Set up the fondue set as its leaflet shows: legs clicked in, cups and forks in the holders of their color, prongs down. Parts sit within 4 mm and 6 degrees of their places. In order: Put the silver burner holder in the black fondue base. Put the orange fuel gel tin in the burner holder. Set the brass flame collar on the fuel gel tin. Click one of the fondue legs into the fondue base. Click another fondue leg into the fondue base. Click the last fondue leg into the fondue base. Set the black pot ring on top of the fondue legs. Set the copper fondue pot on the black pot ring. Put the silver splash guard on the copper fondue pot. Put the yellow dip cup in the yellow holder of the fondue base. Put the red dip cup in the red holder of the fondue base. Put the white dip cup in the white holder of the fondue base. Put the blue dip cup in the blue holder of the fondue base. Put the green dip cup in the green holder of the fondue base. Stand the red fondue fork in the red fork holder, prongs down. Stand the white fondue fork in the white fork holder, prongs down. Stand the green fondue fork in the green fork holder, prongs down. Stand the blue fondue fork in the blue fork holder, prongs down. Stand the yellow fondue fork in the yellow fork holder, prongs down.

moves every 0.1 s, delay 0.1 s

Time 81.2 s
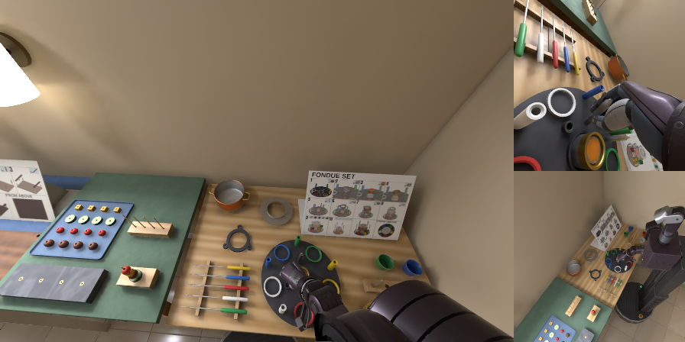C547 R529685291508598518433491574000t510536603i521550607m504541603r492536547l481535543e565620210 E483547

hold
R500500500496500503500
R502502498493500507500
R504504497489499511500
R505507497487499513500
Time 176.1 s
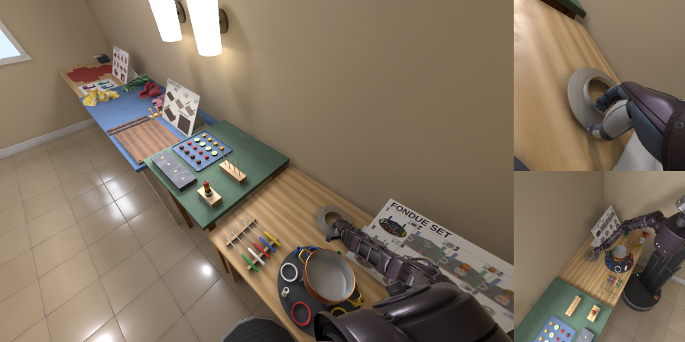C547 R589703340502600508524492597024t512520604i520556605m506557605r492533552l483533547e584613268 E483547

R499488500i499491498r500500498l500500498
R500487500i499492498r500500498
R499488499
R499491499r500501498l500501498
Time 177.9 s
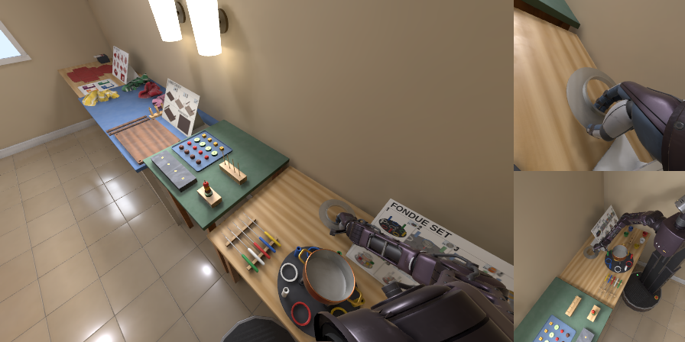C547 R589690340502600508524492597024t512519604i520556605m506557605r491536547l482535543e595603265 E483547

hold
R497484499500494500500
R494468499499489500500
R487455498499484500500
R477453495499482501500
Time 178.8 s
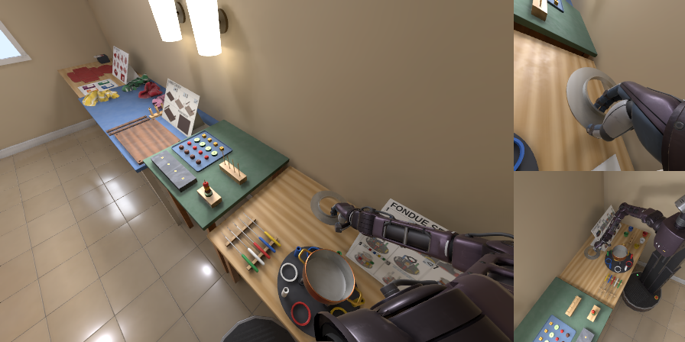C547 R579670338499600507497493600024t512519604i520556605m506557605r491536547l482535543e606583268 E483547

R448476490498480501500
R447477490498481500500
R446478490498481500500
R446479490499480500500
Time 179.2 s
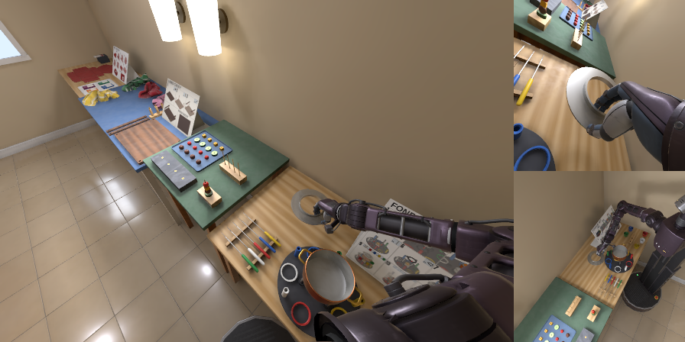C547 R560660335497600503471496596024t512519604i520556605m506557605r491536547l482535543e606579272 E483547

R447482490499481500500e491506515
R449484490499482500500e489509516
R454486491498484500500
R462490492498486500500
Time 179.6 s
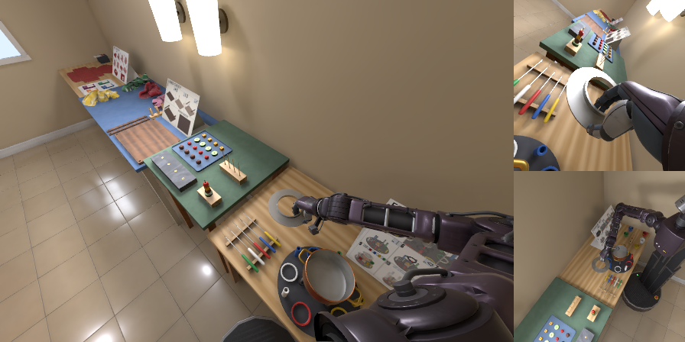C547 R538652331498600501446498584024t512519604i520556605m506557605r491536547l482535543e603582277 E483547

R472496494499490500500
R481500496500493501500
R490501498
hold
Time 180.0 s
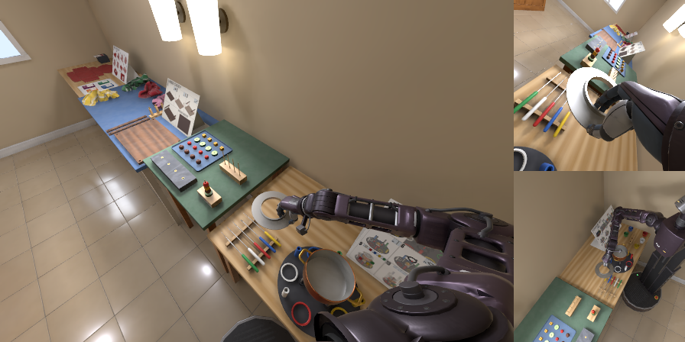C547 R526650329498600499434500575024t512519604i520556605m506557605r491536547l482535543e599586281 E483547

hold
hold
B500501497
B498504489
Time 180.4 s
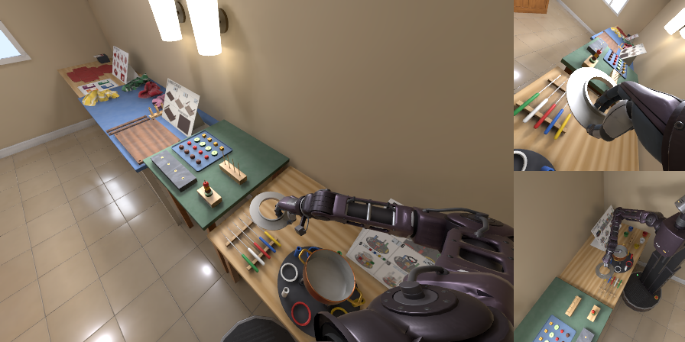C547 R525650329497600499433499574024t512519604i520556605m506557605r491536547l482535543e598587281 E483547

B496508476
B494513463
B493517451
B492521442
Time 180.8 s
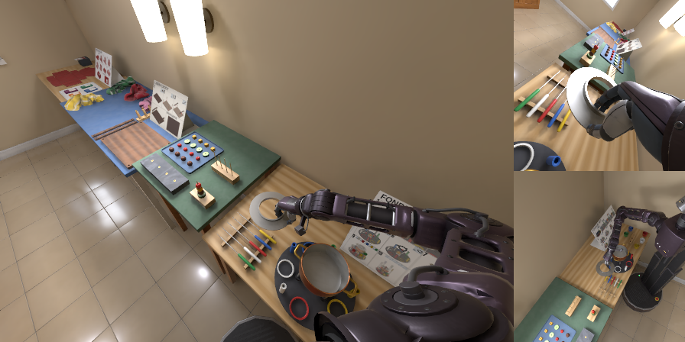C547 R525650328497600498433499575024t512519604i520556605m506557605r491536547l482535543e597587283 E483547

B491524433
B490526426
B490528421
B489529418
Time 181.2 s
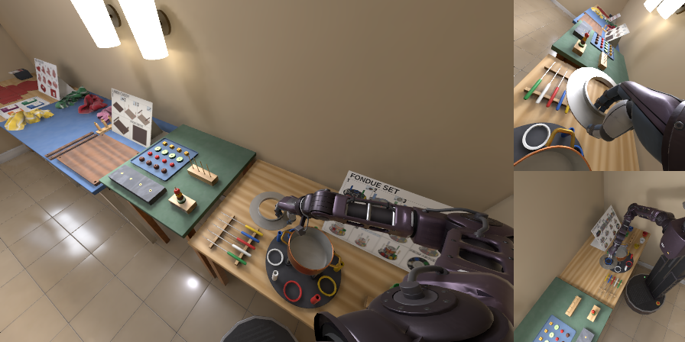C547 R525650329497600499433499575024t512519604i520556605m506557605r491536547l482535543e598587281 E483547

B489529418
B489528420
B491526425
B491524430
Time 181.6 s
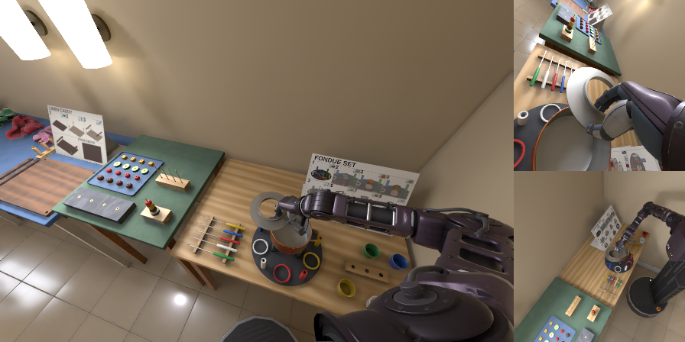C547 R525650329497600499433499575024t512519604i520556605m506557605r491536547l482535543e598587285 E483547

B492521440
B492518448
B494514460
B496510472
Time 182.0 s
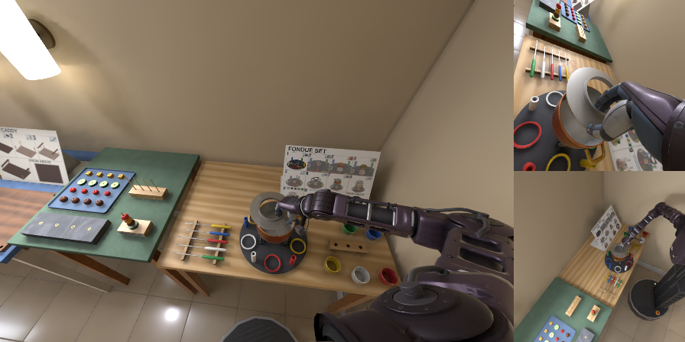C547 R526650329497600499433499575024t512519604i520556605m506557605r491536547l482535543e598586284 E483547

B498505486
hold
hold
hold
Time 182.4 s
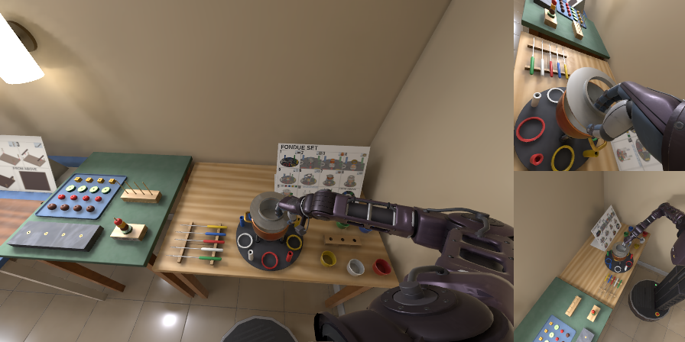C547 R526650329497600499433499575024t512519604i520556605m506557605r491536547l482535543e599586282 E483547

hold
hold
R499507499
R500515500
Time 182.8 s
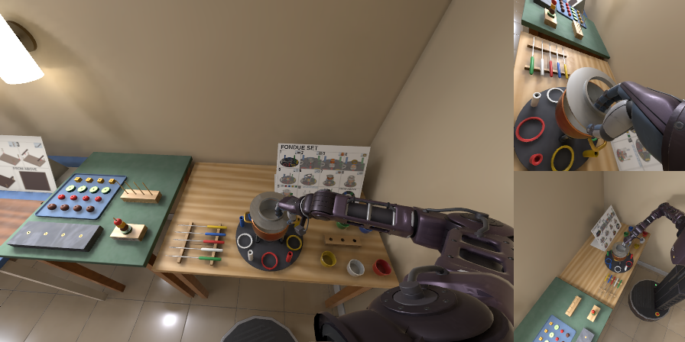C547 R525650329497600499433499575024t512519604i520556605m506557605r491536547l482535543e598587281 E483547

R500518500
R499513500
R499506500
hold
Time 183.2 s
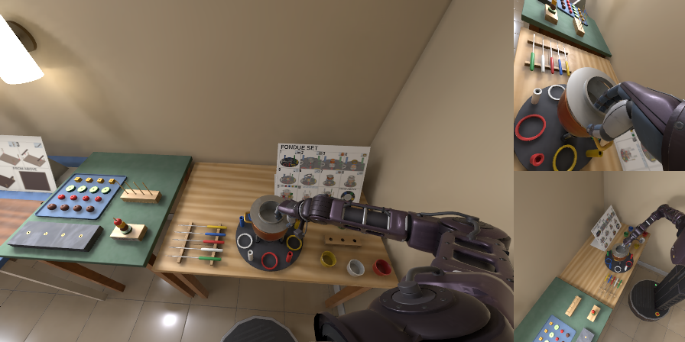C547 R525656329497600498433499575024t512519604i520556605m506557605r491536547l482535543e597589281 E483547

hold
R499507500501500499500
R499514500501500498500
R498515500
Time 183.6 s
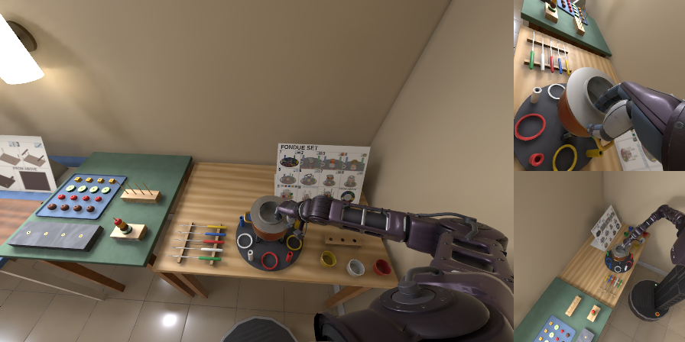C547 R526658329498600499433499575024t512519604i520556605m506557605r491536547l482535543e597590281 E483547

R499511500
R499506499
hold
hold
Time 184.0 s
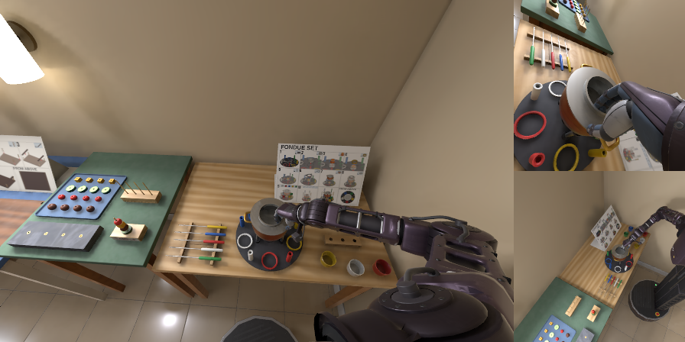C547 R525661329499600499433500574024t512519604i520556605m506557605r491536547l482535543e595593281 E483547

hold
Rt501508499i499496499m499496499
Rt500501500i500500501m500499500
Rt500498500i500502500m500502500
Rt500496500i500504500m500504500
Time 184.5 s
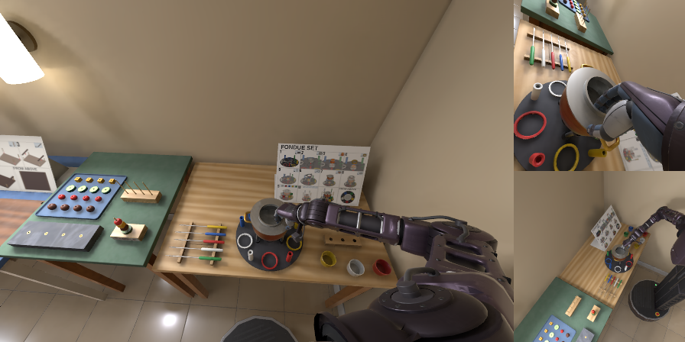C547 R526661329499600499433500574025t511519604i520556606m506557605r491536547l482535543e595593281 E483547

Rt501489500i500513499m500511500r500500501l500500501
Rt501484500i500515499m500514500r500498505l500499504
Rt502482500i500511500m500510500r500499504
hold
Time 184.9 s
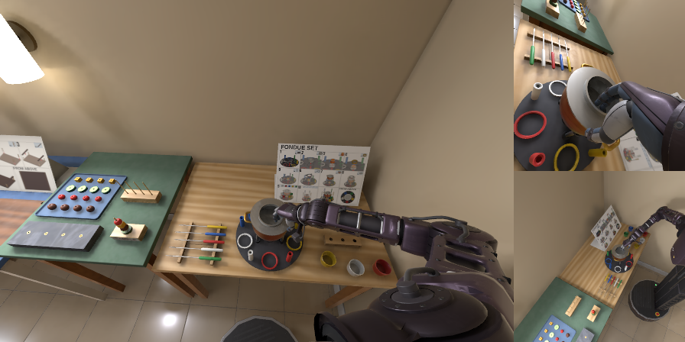C547 R526662329499600499433500574048t512509604i520569605m506569605r491534549l482534545e595593281 E483547

Rt501500500r500500502l501498503
Rt500505500l501499503
Rr500500502
Rr500500502
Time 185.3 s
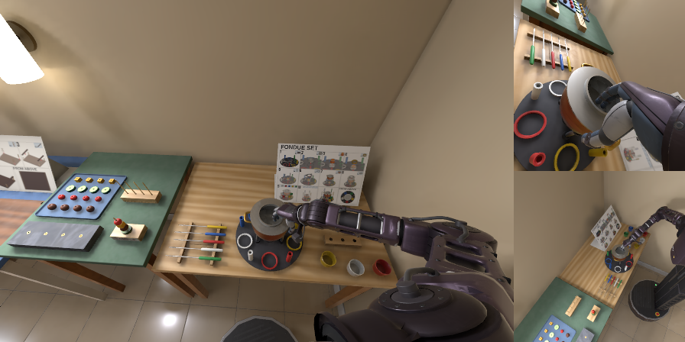C547 R526662329499600499433500574054t513505604i520572606m506571605r491534552l482532548e595593280 E483547

R499495500l500500501
R499486500r500500502l500500501
R504481498
R512482494
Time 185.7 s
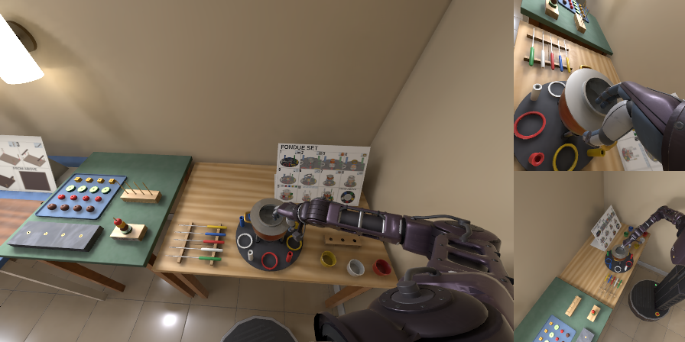C547 R526659329499600500433500574052t513507604i520572606m506571605r491534554l482532550e596592281 E483547

R526488489
R539493484
R547501482
R550509481500500499500
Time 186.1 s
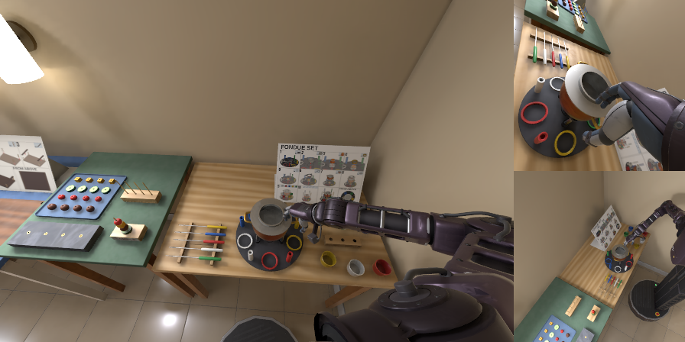C547 R535655326499600500433500575052t513507604i520572606m506571605r491534555l482533550e603583277 E483547

R548519482
R544527483
R540534484
R537539485
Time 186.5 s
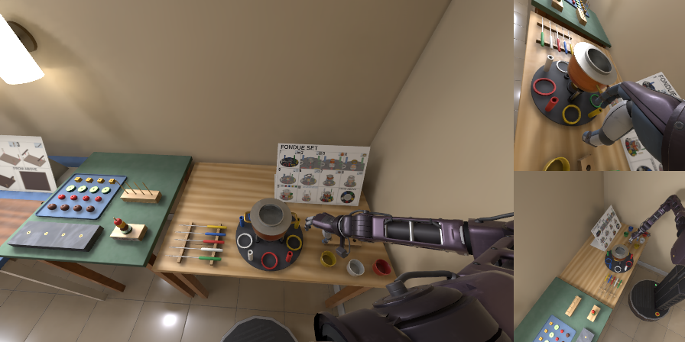C547 R555662318499600500433500575052t513507604i520572606m506571605r491534555l482533550e608573272 E483547

R534541486
R531542488
R526541490
R519537492
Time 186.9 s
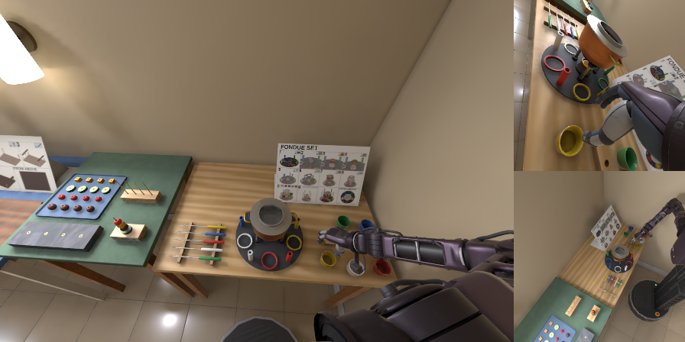C547 R568678313499600499433500575052t513507604i520572606m506571605r491534555l482533550e608579267 E483547

R511530495
R505522498
R501513499
R499506499500500499500
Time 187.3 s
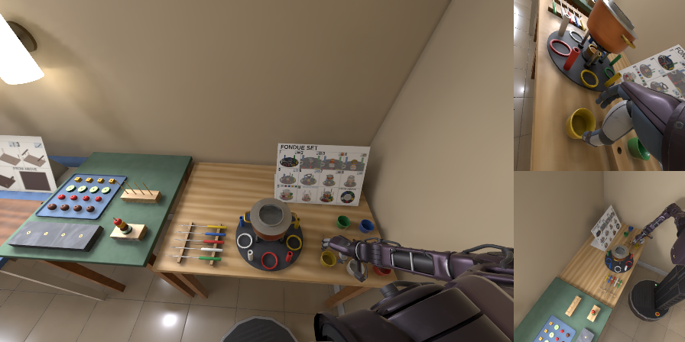C547 R573689311499600500433500575052t513507604i520572606m506571605r491534555l482533550e605588265 E483547

hold
hold
hold
Rt500490501i500510500m500510500
hold
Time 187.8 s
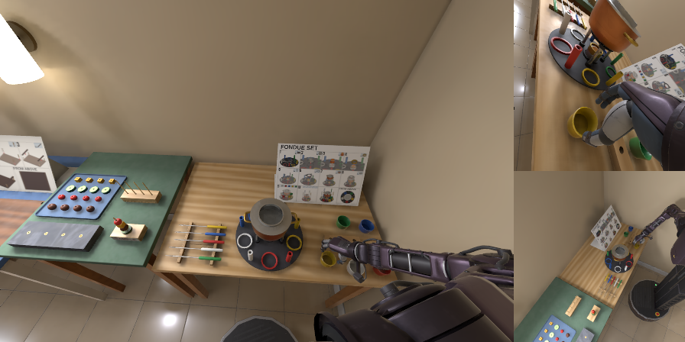C547 R573690311500600500433500575053t513507604i520572606m506572605r491534555l482533550e604590265 E483547

Rt500492500
hold
R500506500
R500518500
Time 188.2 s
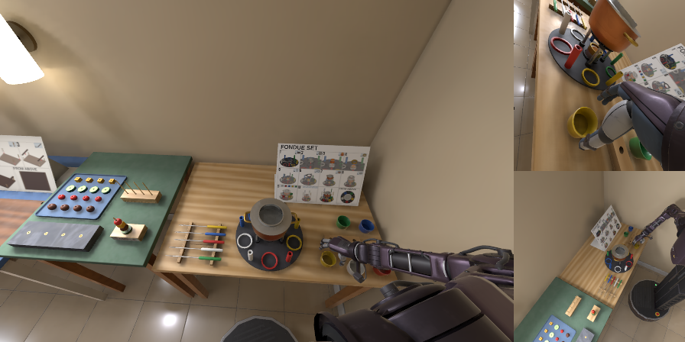C547 R573690311500600500433500575071t513497605i520582606m506581605r491534555l482533550e604590265 E483547

R500525500500501499500
R499523500
R499514500
R499507500
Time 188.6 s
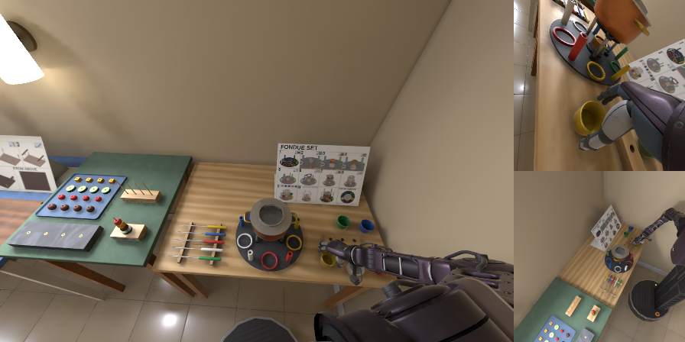C547 R573698311501600499434501575072t513497604i520582606m506581605r491534555l482533550e600596265 E483547

hold
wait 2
Rt500511500i500489500m500489500
hold
Rt500510500i500490500m500495500
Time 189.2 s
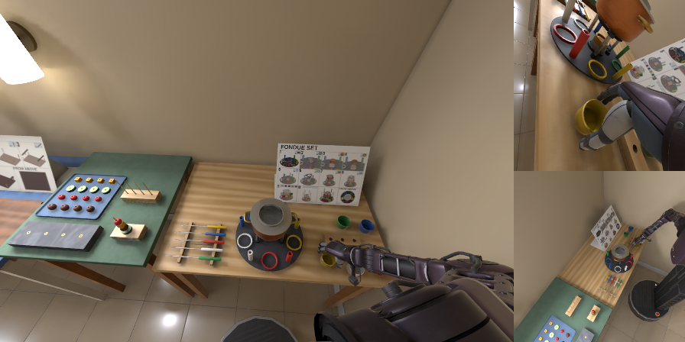C547 R573700311501600500434501575068t513499605i520580606m506580605r491534555l482533550e599598265 E483547

Ri500498500m500497500
Rt500503500m500498500
Rt500507500i500498500m499495500r500500499l500501499
Rt501512499i500495499m499494499r500500498l501500498
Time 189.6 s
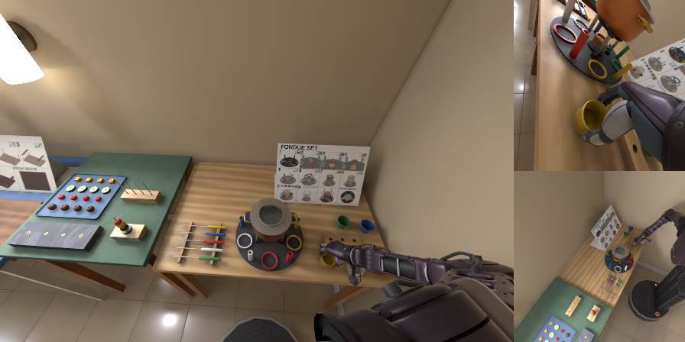C547 R573700311501600500434501575052t513507605i520572606m506571605r491534555l482533550e599598265 E483547

hold
R498493501501502500500t501512499i499493500m500493499r500500498l501500498
R496481502501505500500t500509499i499494500r500500498l501500498
R490474506500509500500t500507499i500496500m500495499r500500498
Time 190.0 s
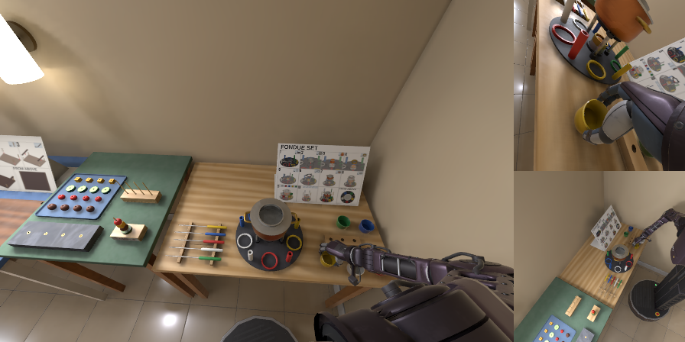C547 R573698312501600500435500576049t513509604i520571605m505570605r491534553l483533548e600597265 E483547

R480475511500512500500t500505500i500497500m500496500r500500498l500500498
R469482518500514500500t500505500i500498500m500498500r500500498
R460488524500517500500t500504500i500499500r500501499l500501499
R456494527500518500500t500503500r500501500l500501500
